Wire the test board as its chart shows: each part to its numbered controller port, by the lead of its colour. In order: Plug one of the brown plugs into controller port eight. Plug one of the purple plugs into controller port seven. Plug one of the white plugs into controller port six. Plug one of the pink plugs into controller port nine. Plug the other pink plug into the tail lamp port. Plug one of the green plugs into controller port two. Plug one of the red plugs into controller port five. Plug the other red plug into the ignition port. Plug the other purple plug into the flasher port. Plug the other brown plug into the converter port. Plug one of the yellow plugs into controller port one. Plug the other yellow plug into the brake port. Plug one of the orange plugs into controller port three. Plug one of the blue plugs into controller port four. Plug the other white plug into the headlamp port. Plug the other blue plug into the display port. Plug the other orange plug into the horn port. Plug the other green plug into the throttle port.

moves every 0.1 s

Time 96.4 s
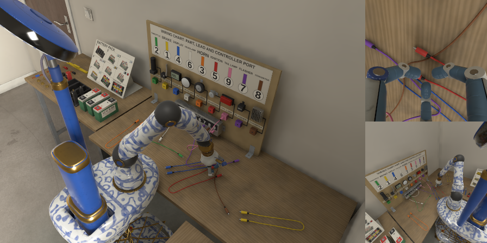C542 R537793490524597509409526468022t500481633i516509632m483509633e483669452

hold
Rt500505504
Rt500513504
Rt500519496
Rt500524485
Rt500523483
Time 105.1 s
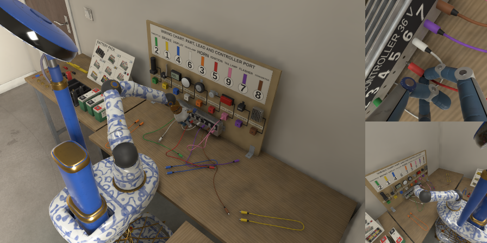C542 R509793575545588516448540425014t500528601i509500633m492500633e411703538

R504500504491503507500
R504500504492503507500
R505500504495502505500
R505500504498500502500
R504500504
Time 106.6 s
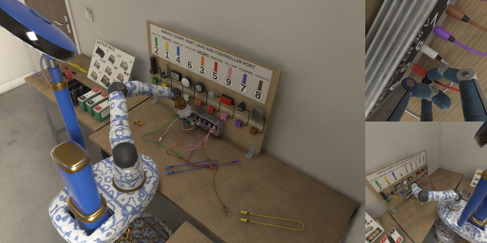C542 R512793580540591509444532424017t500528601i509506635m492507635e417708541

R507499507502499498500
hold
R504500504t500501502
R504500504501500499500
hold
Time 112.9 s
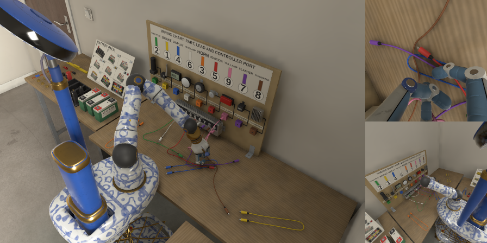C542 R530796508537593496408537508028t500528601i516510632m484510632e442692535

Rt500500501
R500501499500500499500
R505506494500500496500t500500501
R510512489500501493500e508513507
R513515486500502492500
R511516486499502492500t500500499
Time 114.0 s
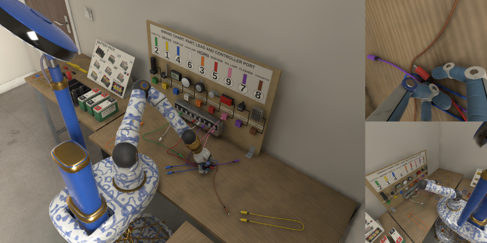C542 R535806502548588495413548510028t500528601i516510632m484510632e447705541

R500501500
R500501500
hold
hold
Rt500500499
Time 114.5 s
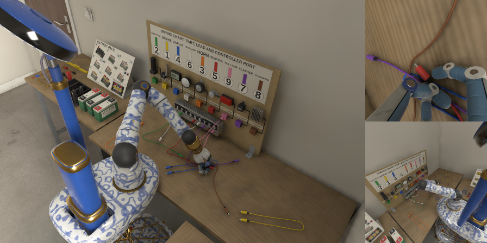C542 R535806502548588495413548510028t500528602i516510632m484510632e447705541

Rt500500498
hold
Rt500499500
Rt500500501
hold
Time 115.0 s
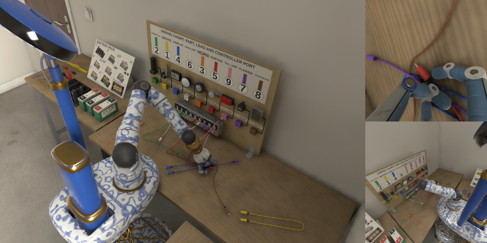C542 R535806502548588495413548510028t500528601i516510632m484510632e447705541

R500500500500503500500t500500501
R499500500500507500500t500500501
R499500500500510500500
R498501499499511500500
R499501499499509500500t500500499
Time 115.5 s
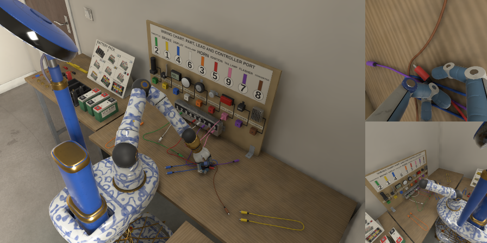C542 R534807502547587488415548521028t500528603i516510632m484510632e448701539

R500500500500505500500t500500498
hold
R500500500
Rt500500501
Ri492495502m508495502
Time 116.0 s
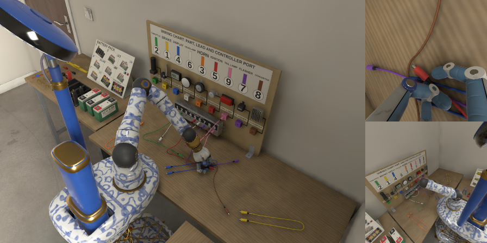C542 R534807502547587486416549525028t500528601i516510632m484510632e448700538

Rt500500502i490494500m510494500
Ri489494498m510494498
Ri488493494m512493494
Ri487494492m513493492
Rt500500498
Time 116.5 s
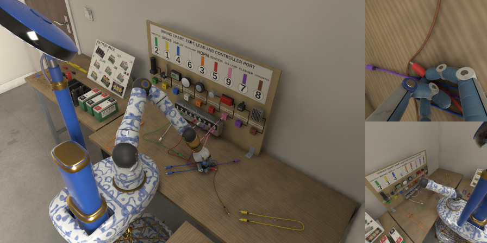C542 R534807502547587486416548524015t500528603i509502633m491502633e448700538

Rm513497493
Ri487499493m513499493
hold
Rt500500501
hold
hold
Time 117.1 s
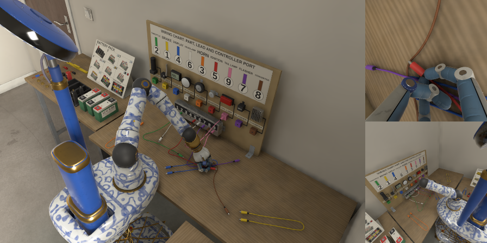C542 R534807502547587486416549524014t500528601i509501634m491500634e448700538

R499489500500499500500
R499476500500498500500
R497461501499497500500e486466481
R495451502499495501500e476465480
R491447503498493501500
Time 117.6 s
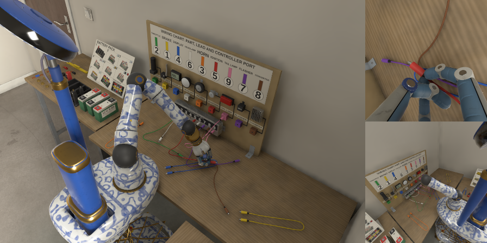C542 R533792502547587488415549520014t500528602i508501634m491500634e442687531

R488448505498491501500
R483449508497489502500
R478451509496486502500
R473454512495483501500
R468458515495481501500
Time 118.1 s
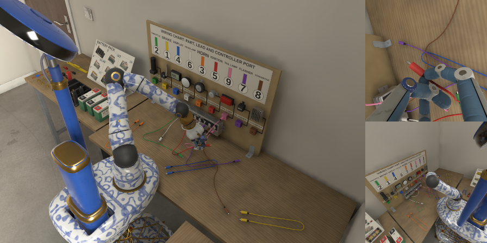C542 R524765507547588495412547497014t500528602i508501634m491500634e420676521

R465463520495478502500
R466467526494475501500
R474476537493472500500
R483486547492471500500
R498499552493473500500
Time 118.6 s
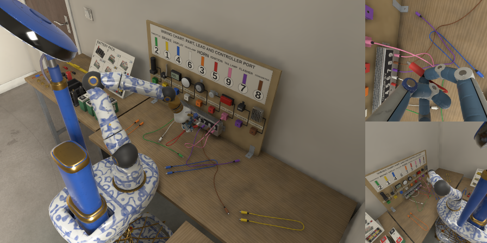C542 R509750524547588506423544453014t500528602i508501634m491500634e402674510

R510509552495477499500
R518516550496481499500
R521518548497484498500
R524519546498486498500
R527519544499489499500
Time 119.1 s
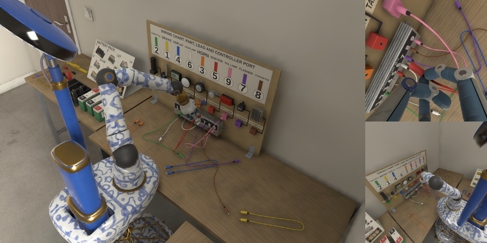C542 R518758550545588513443539427014t500528602i508501634m491500634e416675519

R526517537500492499500
R523515529501495499500
R516510519
R511507513
R506503506
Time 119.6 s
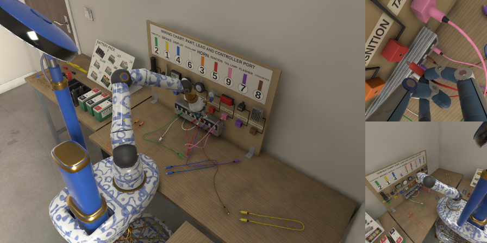C542 R529765563544588516449539423014t500528602i508501634m491500634e428682528

R502501502
hold
hold
hold
hold
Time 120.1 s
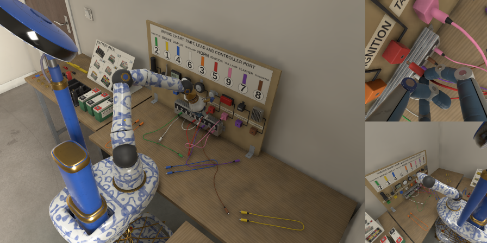C542 R529765564544588516450540423014t500528602i508501634m491500634e429682528

R503498504497502502500
R505498507495504504500
R506499508495503504500
R505499505
R504499504
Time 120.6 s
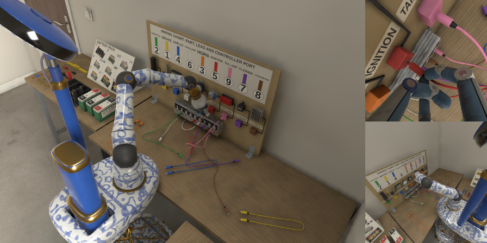C542 R532765566541591509445533423014t500528602i508501634m492501634e432687532

R503500504
hold
hold
hold
hold
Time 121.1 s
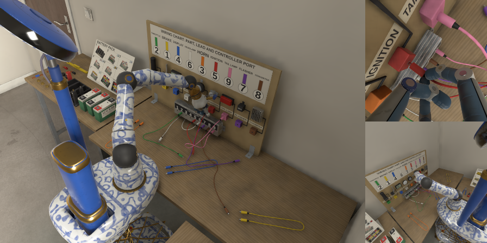C542 R532765567541591510445533423014t500528602i508502634m492502634e432688532

R501499502
R502499503
R504499505
R506499507
R507499509
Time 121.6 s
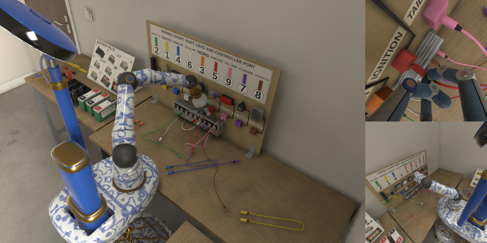C542 R533764568540591509445532423016t500528602i508506635m491506635e433689533

R507500509
R506500508
hold
R503500504501500499500
hold
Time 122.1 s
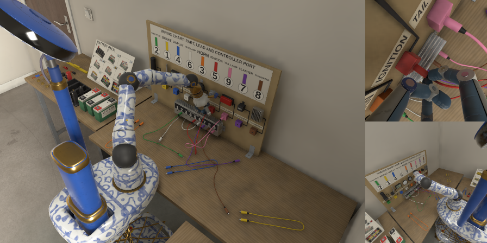C542 R534764569541591509445533423018t500528602i508507636m492507636e434690534

hold
hold
hold
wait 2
R499497500t500481520i498496496m502496496
R493494494t500459531i503498496m497498496
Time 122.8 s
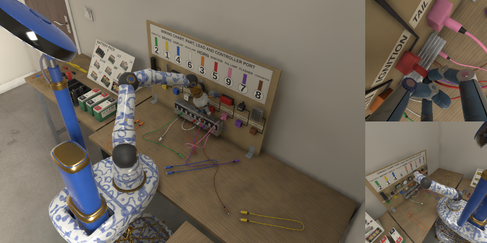C542 R534764569541591510445533423015t500525606i509507636m491507636e434689533

R485487486501501500500t500457526i509502495m491502495
R478479478501503501500i509505496m491505496
R479466472502505502500t500485505i505504499m495505499
R487458468502508503500i502502501
R510473461503510504500t500498501i500501502m500501502
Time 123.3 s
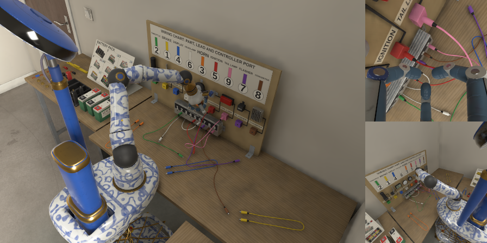C542 R525750558540591510439535429022t500482632i517509631m483510631e424678524

R534497456504511504500t500499500
R548515454504511504500
R548521456504511503500
R547525458505512502500e547508503
R547528459506512502500e549511503
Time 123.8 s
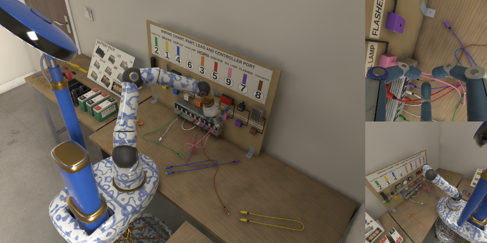C542 R546756535536593510424536445023t500481632i517510633m483510633e444677522

R546533461506512502500e550514500
R542538463505512501500
R531548473505511501500
R519555483505509501500
R509554492504507500500
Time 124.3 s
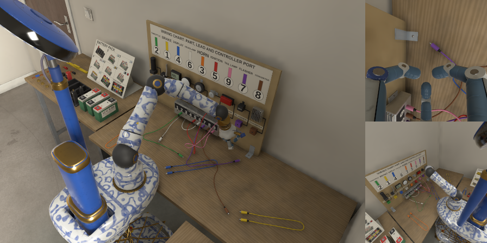C542 R564779518535593512414537465023t500481632i517510633m483510633e469687522

R503546497502505499500
R499534499501503499500
R499522500
R500510500
hold
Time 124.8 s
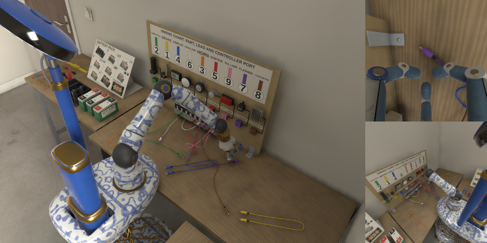C542 R565795517536593512412538470023t500481632i517510633m483510633e475693523

hold
R499500500
Rt500505504
Rt500512505
Rt500518497
Rt500524485
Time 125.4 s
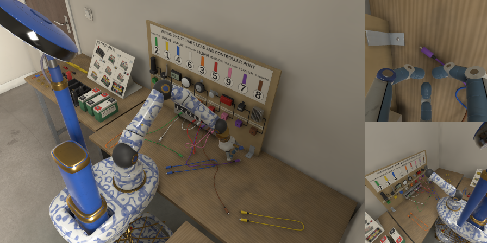C542 R565795517536592512412538470016t500492636i517510633m483510633e474693523

Rt500523484
Rt500521481
Rt500518481
Rt500515482
hold
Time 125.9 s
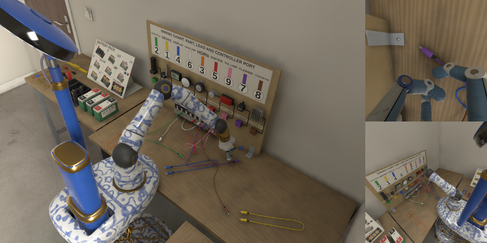C542 R565795517536593512412538470026t500524607i517510633m483510633e474693523

hold
R506507497501501497500
R512514494503501494500
R515518492503501493500e515507495
R514517492503502493500e514509497
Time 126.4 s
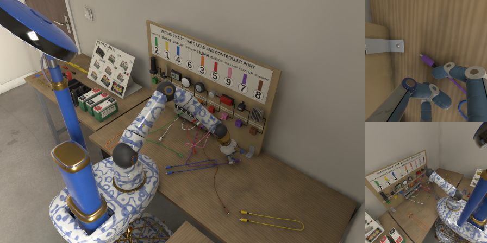C542 R569800515542590514415544472029t500529602i517510633m483510633e479695522

R509515495502501495500t500500501
R503513497
R500509500500500499500
R500506500t500499499
R500503500t500499498
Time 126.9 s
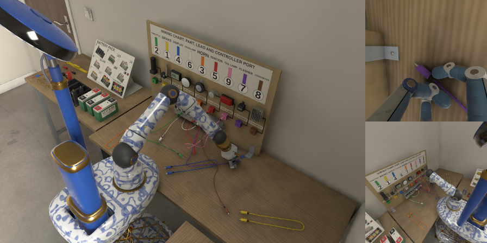C542 R571806514546588515416548474029t500529603i517510633m483510633e482698522

hold
R500500500
hold
R500500500t500500501
Rt500501502
Ri491495502m508495502
R500500500i491495501m509495501
Ri489494498m511494498
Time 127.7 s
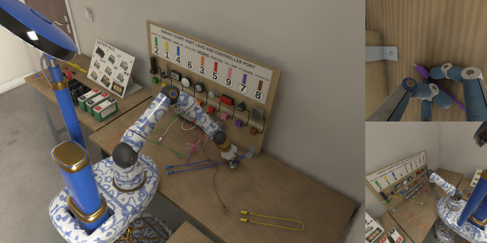C542 R571806514546588515416548474022t500529603i512507634m488507634e482699522

Rt500500499i488493494m512493494
Rt500499498i487493492m513493492
Ri487494491m513494491
Ri487497492m513497492
Rt500500501i487499492
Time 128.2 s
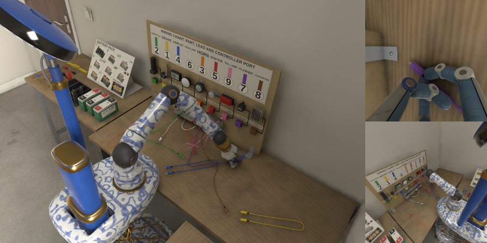C542 R571806514546588515416548474015t500528601i509500633m491500633e482699522

Rm513499492
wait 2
R500488500
R500475500
R499460500497496499500
R498451500493492498500
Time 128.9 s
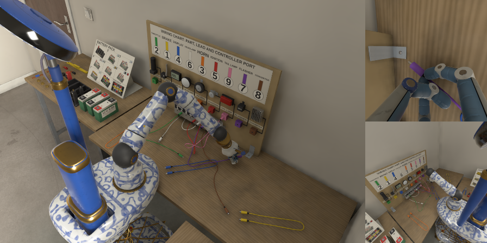C542 R571797514546587515417549472015t500528602i509500633m491500633e478693520

R498445499490489497500
R497444499488487496500
R497444499486485495500e470482501
R494446500486484494500e469484501
R485451506486484493500e463482500
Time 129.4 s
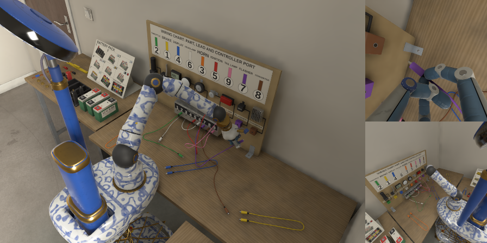C542 R570768514551586508432546443014t500528602i509500633m491500633e464681520

R477461513487484492500
R473485526488485492500
R475508535490487493500
R491517536492491494500
R507514529495495496500
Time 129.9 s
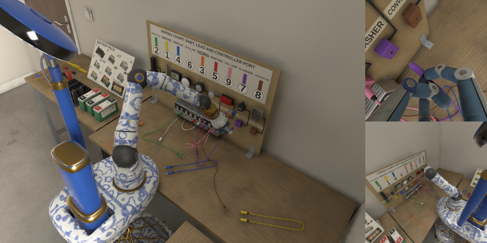C542 R560762527560580505454540421014t500528602i509500633m491500633e447678523

R513510521
R511505513500499500500
R506502506
hold
hold
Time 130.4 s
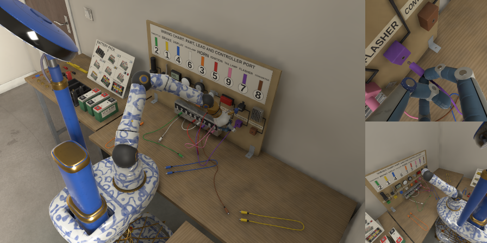C542 R564765533560580505456538419014t500528602i509500633m491500633e450684528

hold
hold
R502500503499501501500
R505500506497502502500
R505501507497502502500
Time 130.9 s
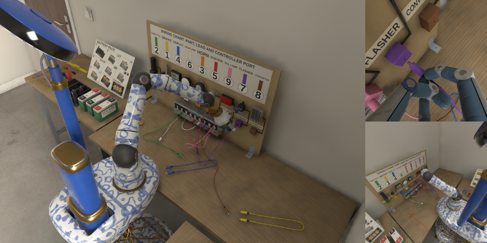C542 R565765535559580503454536419014t500528602i509500633m491500633e451687530

R504500505
R504500504
R503500503
R502500503
hold
